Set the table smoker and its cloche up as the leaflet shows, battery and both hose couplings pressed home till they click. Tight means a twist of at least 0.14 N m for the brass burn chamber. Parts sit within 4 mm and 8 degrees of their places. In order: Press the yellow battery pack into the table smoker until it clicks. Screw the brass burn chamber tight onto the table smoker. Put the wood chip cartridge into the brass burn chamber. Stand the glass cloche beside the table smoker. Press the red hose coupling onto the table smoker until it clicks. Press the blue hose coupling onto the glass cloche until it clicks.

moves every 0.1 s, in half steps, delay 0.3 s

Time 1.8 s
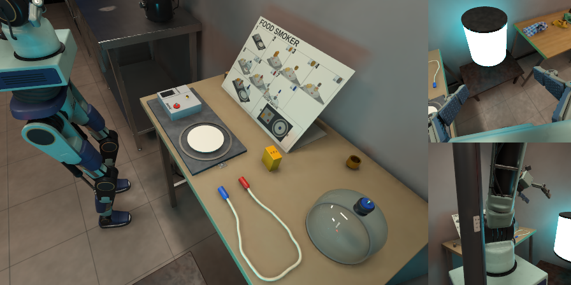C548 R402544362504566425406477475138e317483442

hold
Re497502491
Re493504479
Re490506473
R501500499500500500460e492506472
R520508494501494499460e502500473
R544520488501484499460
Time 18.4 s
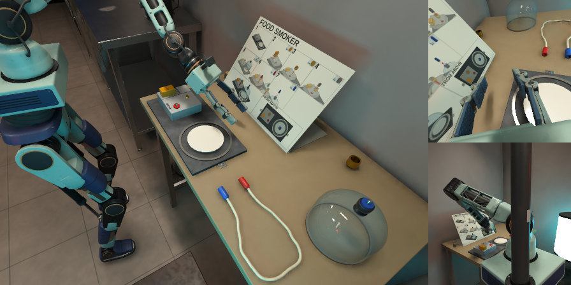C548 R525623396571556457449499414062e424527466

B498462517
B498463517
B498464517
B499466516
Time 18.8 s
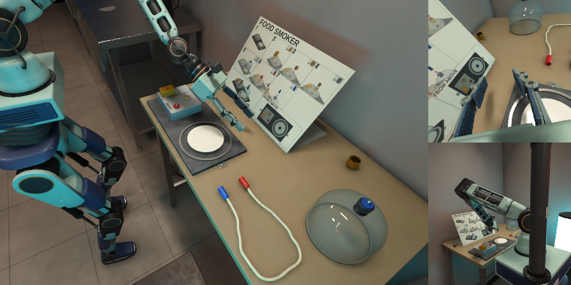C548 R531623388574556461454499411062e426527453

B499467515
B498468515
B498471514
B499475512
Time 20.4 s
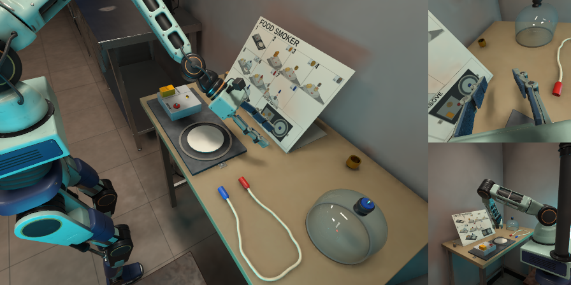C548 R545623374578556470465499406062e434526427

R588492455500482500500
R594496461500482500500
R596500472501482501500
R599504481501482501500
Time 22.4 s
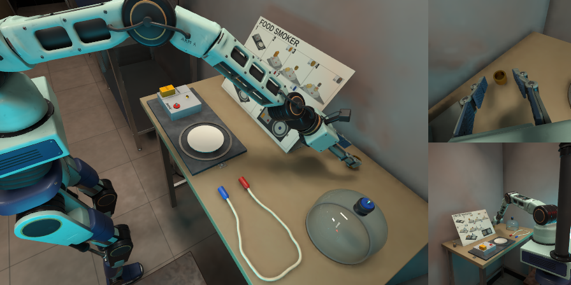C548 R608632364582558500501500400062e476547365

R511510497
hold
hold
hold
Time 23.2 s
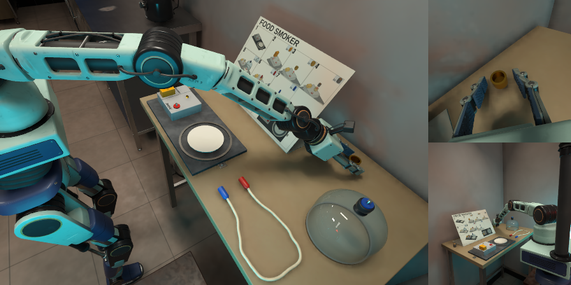C548 R613639365582557501501500400061e478559360

hold
hold
hold
hold
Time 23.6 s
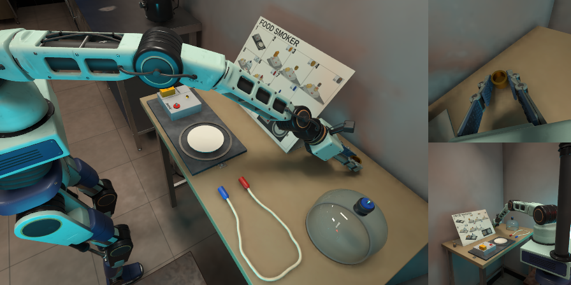C548 R613639365582557501501500400035e478558360

R500488500
R499468501
R493446501
R479440498
R453446498500498500500
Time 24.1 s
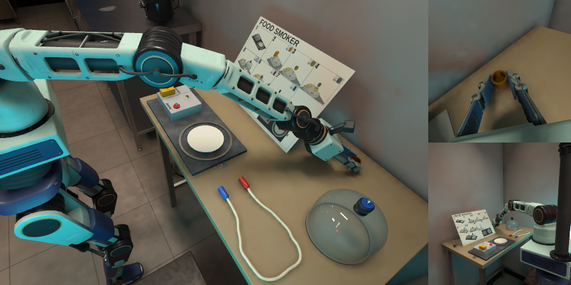C548 R613637364582557501501500400035e478556360

R425460495e471394554
R405466489501498501500e461398561
R398470488e457410556
R397476498e454422551
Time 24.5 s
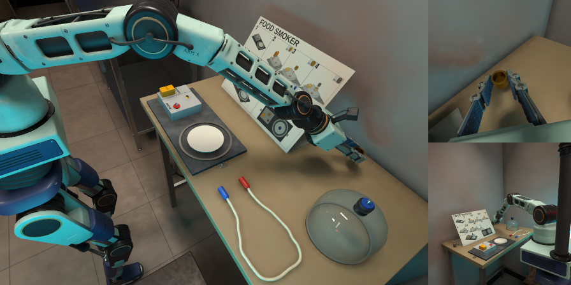C548 R606626364582557502502500400035e473536368

R400482509499500501500e454436548
R399486520499498501500
R402492532
R405498540
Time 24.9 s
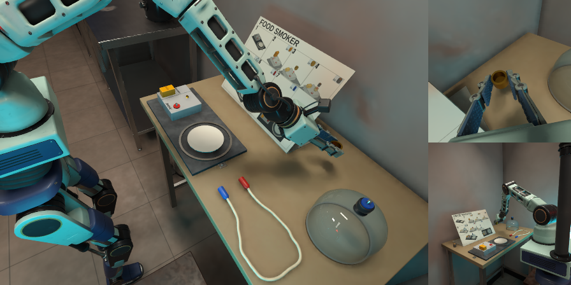C548 R584619362582557503503501400035e463518380

R406502545500498500500
R405504549
R405504549499498501500e450470541
R403502550499498501500e449470536
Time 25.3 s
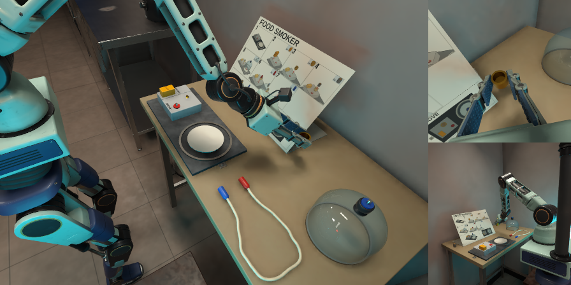C548 R562617369582557503504500400035e452509391

R403502547501496501500e447476538
R403502547e446480539
R405504549e443480536
R403502550499498501500e440482536
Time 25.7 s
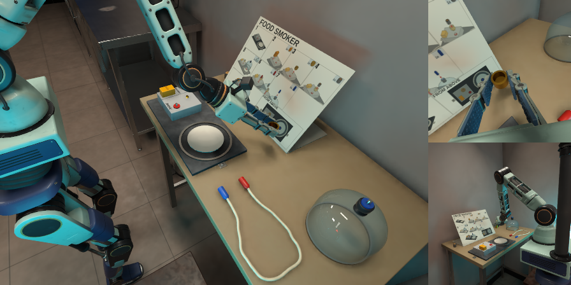C548 R541617379582557504505500400035e441503400

R406504550e439486535
R409504553500498500500e438488533
R410506557
R412506564500496500500e420500547
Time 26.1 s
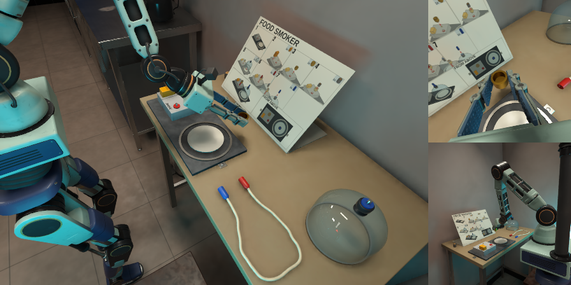C548 R520617389582557506507500400035e428499408

R419506569e409508553
R423508573
R426510579500498500500e395516544
R434512576e395522539
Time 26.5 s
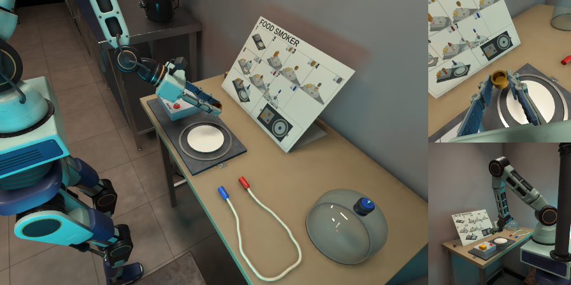C548 R501618401582557507509500400035e411498418

R443510576e391528535
R453508566500498500500e401530528
R464508555e418530519
R480506534e449522511
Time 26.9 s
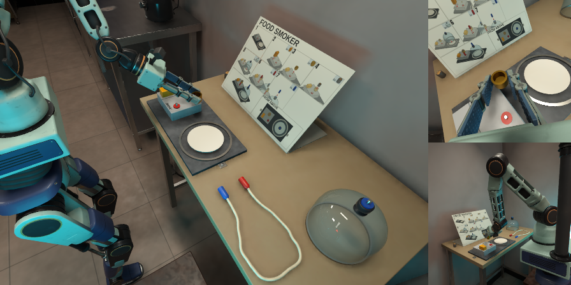C548 R486620418582557508509500400035e387503426

R491502514e477508503
Re496500501
hold
hold
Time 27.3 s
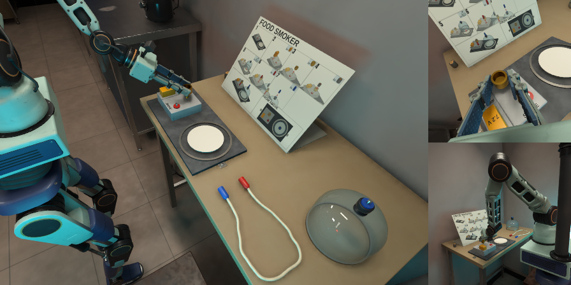C548 R479622428582557508510500401035e375508429

R503502497
R503504494
R501506496
R499508499
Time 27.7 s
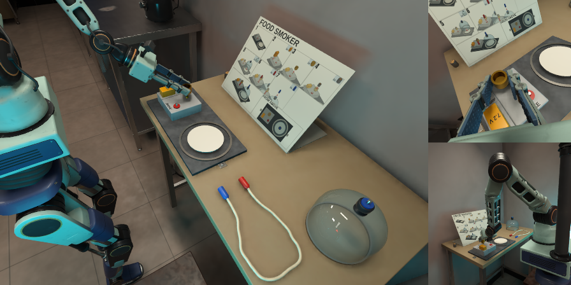C548 R479622428582557509510500401035e375508429

R500508500
R500506500
R500506500
R500506500
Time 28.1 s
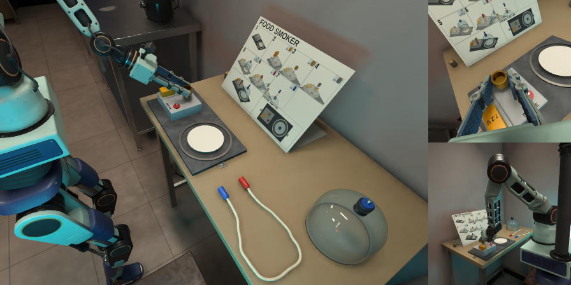C548 R479623427582557509510500401035e377509430

hold
R501504499
hold
hold
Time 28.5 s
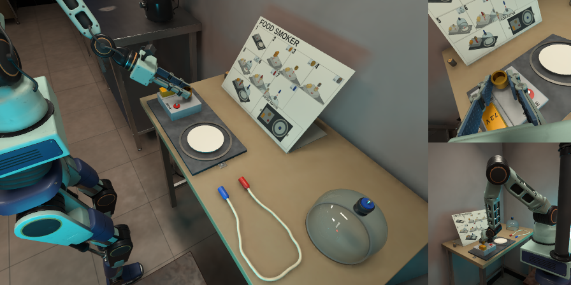C548 R479624427582557509510500401035e377510431

R501504499499510501500
R501506499499520501500e438542516
R503506497497526500500e401582525
R503508497497530500500
R501508499499532501500e370672522
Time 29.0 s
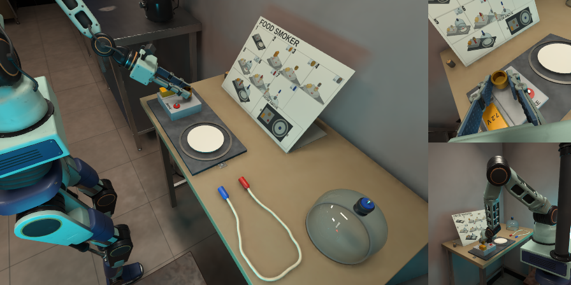C548 R479624427582557502503500400035e370514433

R500508500499528499500e400684509
R500508500499526499500e438658500
R500506500499524499500
R501506499499518499500
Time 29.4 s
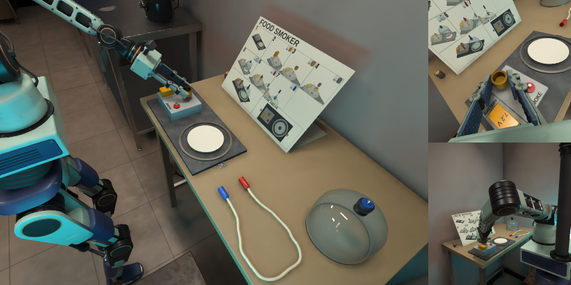C548 R480624428580558484480500402035e345545436

R500506497
hold
hold
R500506497500500500511
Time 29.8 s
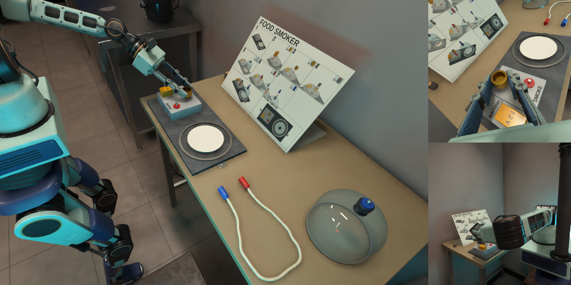C548 R480624428578557473467500405035e341562436

hold
hold
hold
R500500500500500503500
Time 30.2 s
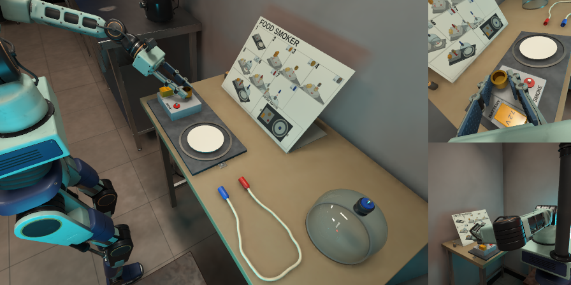C548 R480625428578557473468500405045e341563436

R500500500501496510500
R501500501501492518500
R504500499501488524500
R504500499503486528500
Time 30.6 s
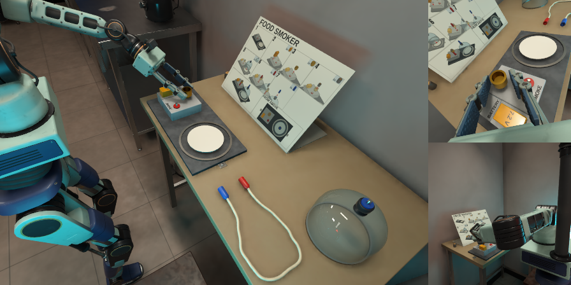C548 R480625428576559475469499405046e343558437

R504498499503486531500e595348491
R501498499503484531500e608354475
R503498500503484531500e611370461
R504498499503484531500
